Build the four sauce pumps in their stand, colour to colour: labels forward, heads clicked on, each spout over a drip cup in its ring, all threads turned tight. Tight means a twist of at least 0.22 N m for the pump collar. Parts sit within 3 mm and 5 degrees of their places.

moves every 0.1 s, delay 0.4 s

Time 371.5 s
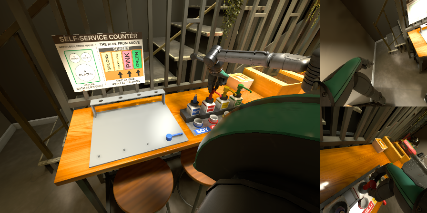C536 R564589411500600499571501571019t515528624i524562625m506562625r490543556l478542551e588528320 L373498219501600500571500430096t515512623i521394624m504394625r487393622l472396602e417502142 E455536

R501513501t503530489m500487495
hold
Ri498486495m500486494
hold
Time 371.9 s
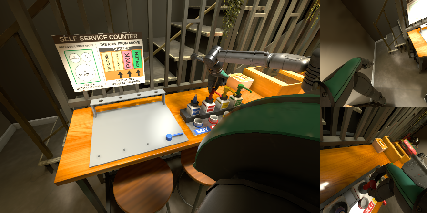C536 R564589412500600499571500571019t515528624i524562625m506562624r490543556l478542551e588528320 L373498219501600500571500430096t515512623i521394624m504394625r487393622l472396602e417502143 E455536

hold
R500510501
R500507501
R500505501
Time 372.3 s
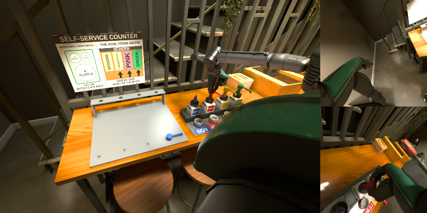C536 R564590412500600500571500571019t515527624i525561625m507562624r490543556l478542551e588528320 L373498219501600500571500430096t515512623i521394624m504394625r487393622l472396602e417502143 E455536

R500503501t502523493i497490497m499489496
Rt501508498i499497499m500496499
Rt500499500i500501500m500501500
Rt500499500m500501500
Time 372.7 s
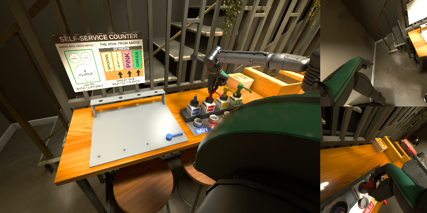C536 R564590411500600499571501571019t516527624i525561625m507562624r490543556l478542551e588528320 L373498219501600500571500430096t515512623i521394624m504394625r487393622l472396602e417502142 E455536

Rt500499500i500502500m500502500
Rt500499500i500502500m500503500
Rt500497500i500504500m500504500
hold
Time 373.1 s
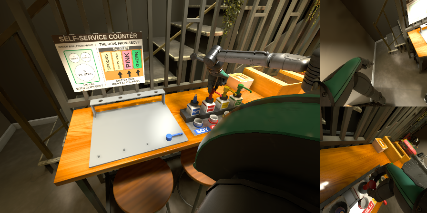C536 R564589411500600499571501571022t516525624i525563625m507563625r490543556l478542551e587528320 L373498219501600500571500430096t515512623i521394624m504394625r487393622l472396602e417502142 E455536

hold
Rt500501500i500502500m500501500r500499502l500499501
R500498499i499502500m500501500r500498506l501498505
R500492499t500502500r500499504l500499504
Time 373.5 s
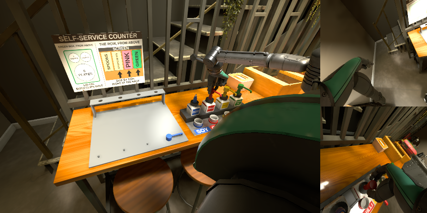C536 R564590411500600498571501571028t515523624i525566625m507567625r490543556l478542551e587528319 L373498219501600500571500430096t515512623i521394624m504394625r487393622l472396602e417502142 E455536

R499485499501500501500r500499503l500499503
R499484499r500498504l500500502
R500487498501500500500t499503500i499499500m499499500r500499505l501499505
R499493499501500500500t500507499i499498500m499497500l501499503
R499499500t500502500i500499500m500499500l500500503
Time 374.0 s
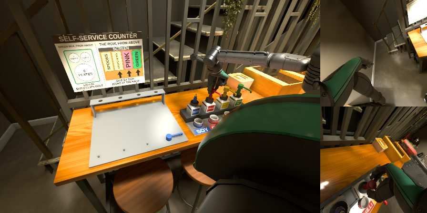C536 R564589411500600499571501571030t516523624i524569625m507568625r490541560l479540555e587527319 L373498219500600500571500430096t515512623i521394624m504394625r487393622l472396602e417502142 E455536

Rt501508498i500497499m500497499l500501500
Rt500498500i500500501m500501500l500500501
Rt500500501i500499501m500498501
Rt499501501i500497501m500497501
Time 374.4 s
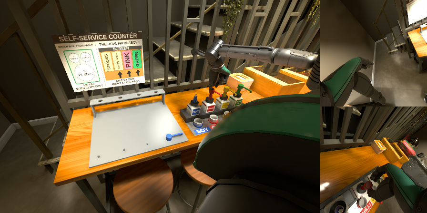C536 R564584410500600500571500571026t515527624i523568625m506567625r490540565l479539559e588526318 L373498219501600500571500430096t515512623i521394624m504394625r487393622l472396602e417502142 E455536

Ri500494500m500496501
Rt500505500i500494500m500495500
Rt500504500i500494500m500494500
Rt500504500i500494500m500494500
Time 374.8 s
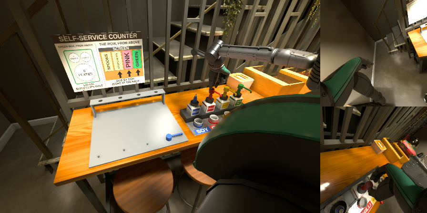C536 R563584410499600500571500571023t515529624i524567626m506566625r490540566l479539560e588526318 L373498219501600500571500430096t515512623i521394624m504394625r487393622l472396602e417502142 E455536

Rt500504500
Rt500507498i499495498m500496498l500500499
R500500500t500501500i500499500m500499500
R500503500t500500501
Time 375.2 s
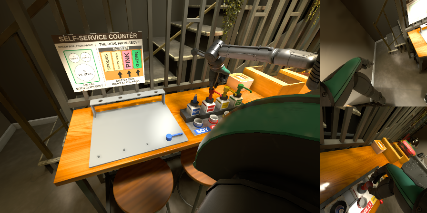C536 R563584410499600500571500571012t515533624i524560626m506560626r490540566l479539560e588526318 L373498219501600500571500430096t515512623i521394624m504394625r487393622l472396602e417502142 E455536

R501506500t500499501l501500500
R500509500m500501500
R500512500
R499516500
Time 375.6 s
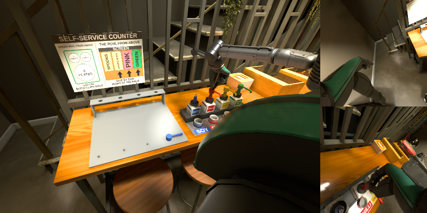C536 R563584410499600500571500571001t515539623i523554625m506555625r490540566l478539559e588526318 L373498219501600500571500430096t515512623i521394624m504394625r487393622l472396602e417502142 E455536

R499519501i500500499m500502501
R499521501m501502502
R500522501
R499519502t501499500
